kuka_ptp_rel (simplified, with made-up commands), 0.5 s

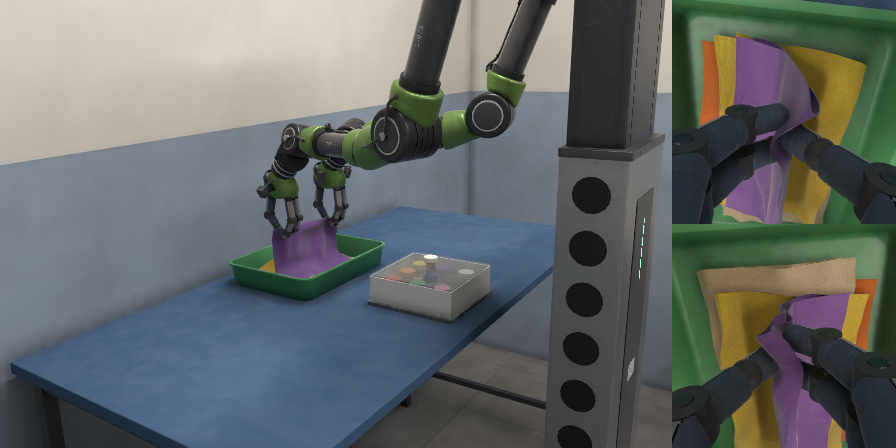R joints -15 13 74 -11 -48 -163, 598 -98 125, 0 0 -100, -100 -4 0, 0, tips 0 -9 147, 12 8 149, -12 5 148. L joints -16 13 76 -14 -51 -158, 597 91 137, 0 0 -100, 100 1 0, 0, tips 0 6 143, 12 -6 145, -12 -6 145. Torso joints 796. Base. Camera -417 1225 555, 58 -77 -26, -80 -59 -3

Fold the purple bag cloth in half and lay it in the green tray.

R: PTP_REL {A1 0.46, A2 3.35, A3 -6.79, A4 -0.62, A5 3.32, A6 0.94}
L: PTP_REL {A1 0.75, A2 3.47, A3 -7.34, A4 0.55, A5 4.00, A6 -0.96}
